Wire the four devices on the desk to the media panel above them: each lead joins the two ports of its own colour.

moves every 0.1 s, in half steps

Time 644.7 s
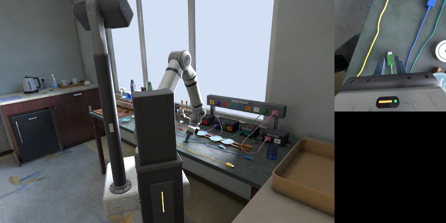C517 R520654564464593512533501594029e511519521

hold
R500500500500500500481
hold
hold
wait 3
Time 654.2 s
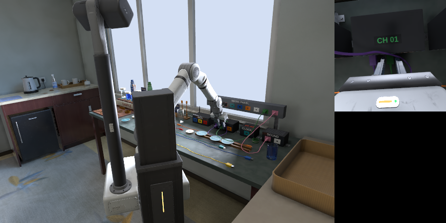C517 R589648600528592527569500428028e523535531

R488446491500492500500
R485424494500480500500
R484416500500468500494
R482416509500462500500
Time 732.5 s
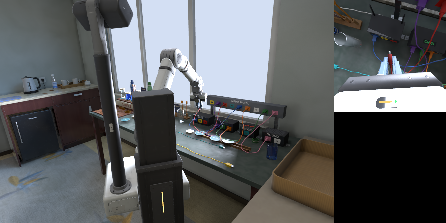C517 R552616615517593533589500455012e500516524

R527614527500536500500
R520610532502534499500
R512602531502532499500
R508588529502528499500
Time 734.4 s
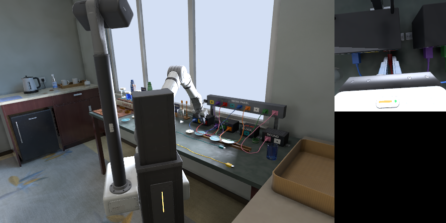C517 R560648627527593526569500428012e508539545

R513500513
R516500513503500498500
R518500516
R520500520
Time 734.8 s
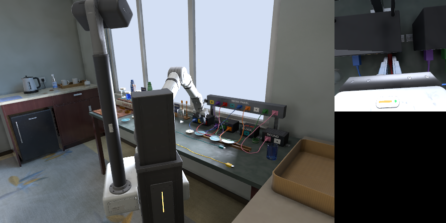C517 R561648628527593526569500428012e509541546

R520500520
hold
hold
R507498505
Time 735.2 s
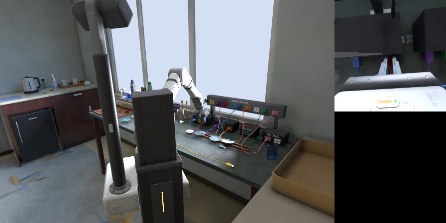C517 R561648629526593525569500428012e510542546

R500498497506500495510
R498498497
hold
hold
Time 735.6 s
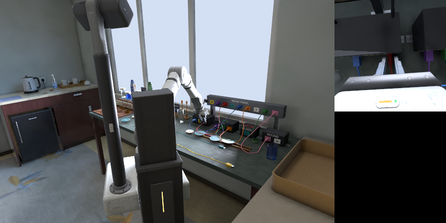C517 R561648628528592527569500428022e509540546

R499498498
R495476491500502500500
R494452482500506500500
R497438467500518500500
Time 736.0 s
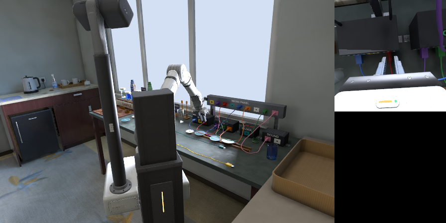C517 R560642626529592527567500426022e507537543

R502446450500530500508
R509460434498538501500
R513472423498540501500
R514478418498540501500
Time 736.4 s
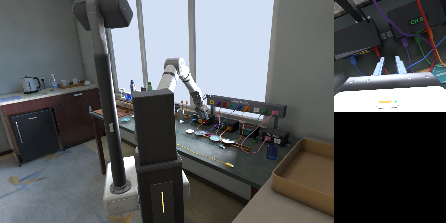C517 R562634613534592518546500411030e505527536

R514480418500540500500
R514480418500540500500
R514480418498540501500
R514482418498540501500
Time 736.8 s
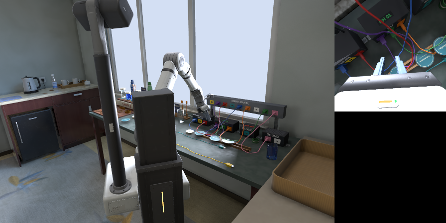C517 R564630596537592508519500402030e504520529

R516486416498540501500
R514488418500538500500
R513492416500538500500
R513502416498538501500
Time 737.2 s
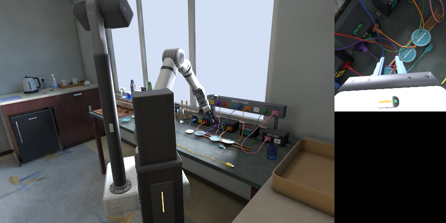C517 R567628579538592498492501400030e504515522

R514510418498540501500
R514516418498540501500
R514518418500540500500
R514520418500540500500
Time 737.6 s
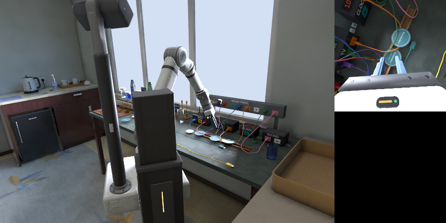C517 R570631562535593487465501406030e506514517

R514520418500540500500
R512520419498538501500
R512520422498538501500
R511522430500534500500
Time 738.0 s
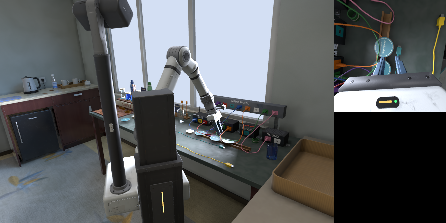C517 R572636546530593478441500419030e509513514

R510524441500530500500
R507526454500524500500
R506528465498518501500
R502518480500510500500
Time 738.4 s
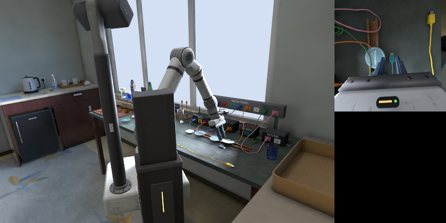C517 R573641537526593474429500429030e514515512

hold
hold
hold
hold
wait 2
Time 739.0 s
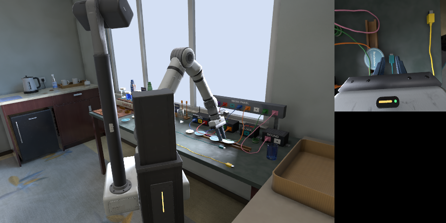C517 R573641537526593474429500430030e514515512

R498510501505502493495
R497524500512502486500
R496538498520502480500
R494546499521502478500
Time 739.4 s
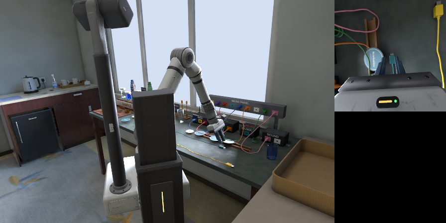C517 R573647537536592482428514432025e514515513

R492546499511502491500
R492540499497502505500
R496524495487502513500
R495512494482500516500
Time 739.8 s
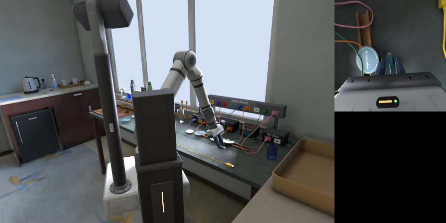C517 R572653536533592479427510432025e517519516

R493502495485500517500
R495502497490500513500
R499500498495500507500
R499500498497500502500
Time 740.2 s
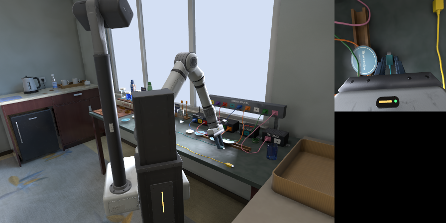C517 R571654536526593473427500432025e519521517

hold
R500500500500500500485
hold
hold
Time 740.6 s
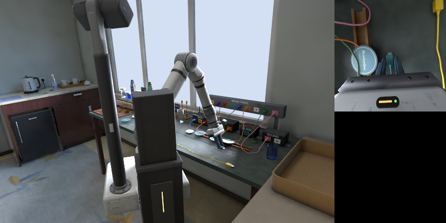C517 R571654536526593473427500432020e519521518

hold
hold
hold
R499472498
R498442497
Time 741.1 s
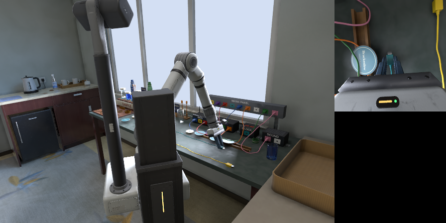C517 R571652535525593473427500432019e518520517

R500412500500496500500
R504398505500488500500
R510388513500478500500
R512386516500470500500
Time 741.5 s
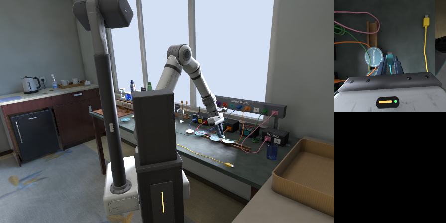C517 R571633536528593475433500426019e509510508

R515392516500466500500
R514398514500462500500
R513404513499462498500
R511408514499460498500
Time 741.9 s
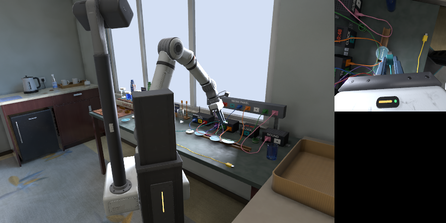C517 R574612539533593483454501411019e499503498

R511414514498460501500
R510416513498460501500
R511418511500462500500
R510420513500462500500
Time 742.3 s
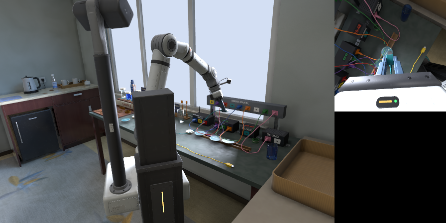C517 R576594542537593492480500402019e492499491

R514422514500460500500
R518424519500460500500
R527430527500460500500
R534440537500460500500
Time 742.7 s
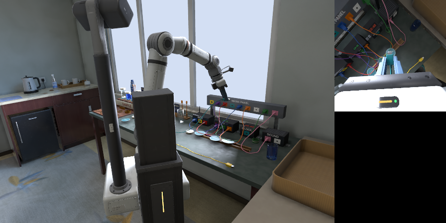C517 R580579546537593503508500400019e489498488

R547458547500460500500
R553476555500460500500
R560494560499460498500
R561512561500462497500
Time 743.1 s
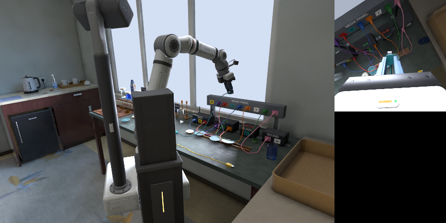C517 R590573556534593513535500406019e498501493

R558540554502462499500
R549566546502460499500
R532592528500462500500
R518604514500466500500
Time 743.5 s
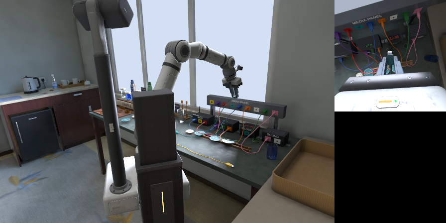C517 R600585566530593522559500419019e509508500

R510612503500474500500
R507614502500484500500
R505616503500492500500
R507614502
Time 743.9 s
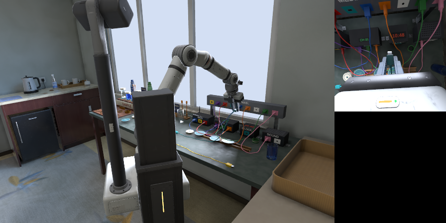C517 R602608566527593525569500428019e517513504

R506612501
R507612499
R512612499
R520606497
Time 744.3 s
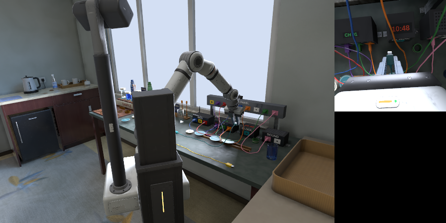C517 R604631566527593526569500428019e526521510

R533590490
R543570484
R549546484
R546526487
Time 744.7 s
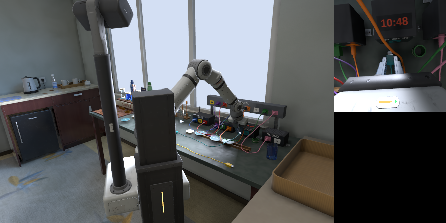C517 R611647564527593526569500428019e536531512

R528510493
hold
hold
hold
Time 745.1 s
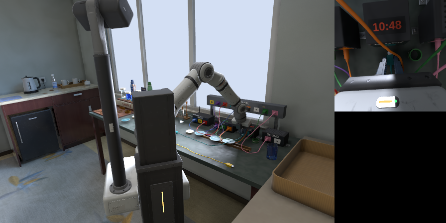C517 R615648563527593526569500428019e538534512

R500500500
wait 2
R507500505
R514500512
R517500515
